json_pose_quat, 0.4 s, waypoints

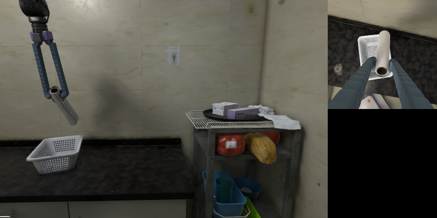R 614 -510 413, 13 -16 -98, -65 -76 4, 47. Camera -461 -223 489, 69 -71 -17, -72 -69 -1
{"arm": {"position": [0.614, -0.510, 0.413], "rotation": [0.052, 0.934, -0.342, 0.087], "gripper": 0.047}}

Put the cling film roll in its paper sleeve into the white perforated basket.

{"arm": {"position": [0.645, -0.478, 0.399], "rotation": [0.032, 0.943, -0.320, 0.082], "gripper": 0.037}}
